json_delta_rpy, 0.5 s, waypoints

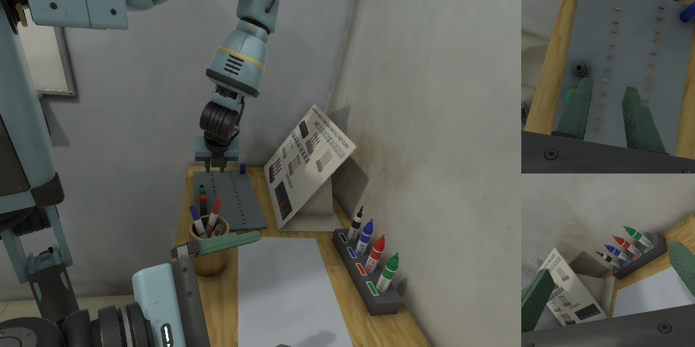R 421 332 244, 7 99 -10, 75 -12 -65, 110. L -59 528 114, -46 20 -87, 40 91 0, 30. Base. Camera 563 194 503, -68 55 -49, 58 81 11

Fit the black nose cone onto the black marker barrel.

{"right": {"position": {"x": 0.0, "y": -0.1, "z": 0.2}}, "left": {"position": {"x": -43.4, "y": -21.5, "z": -41.7}, "rotation": {"roll": -0.2, "pitch": 0.0, "yaw": 11.6}}, "base": {"forward": 0.1, "left": -0.2, "turn_left": 0.0}}
